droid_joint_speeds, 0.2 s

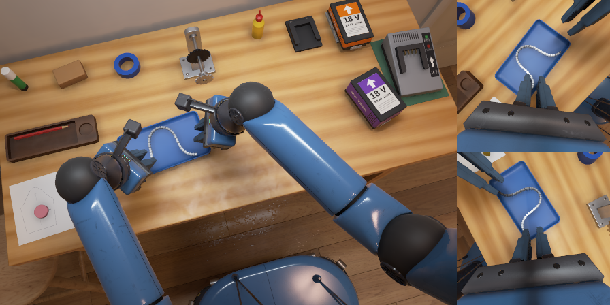R joints -29 20 72 15 -70 133, 542 106 81, 21 39 -90, 95 -29 9, 15. L joints 14 3 93 23 -81 108, 517 238 74, 33 -32 -89, -82 -56 -11, 16. Torso joints 772. Camera 258 114 851, 28 -7 -96, -25 -97 -1

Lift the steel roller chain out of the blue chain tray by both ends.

[-0.31, 0.00, -0.25, -0.27, 0.55, 1.37, 0.84, -0.09, -0.12, -0.05, -0.10, 0.50, 1.21, 0.83, 0.000]
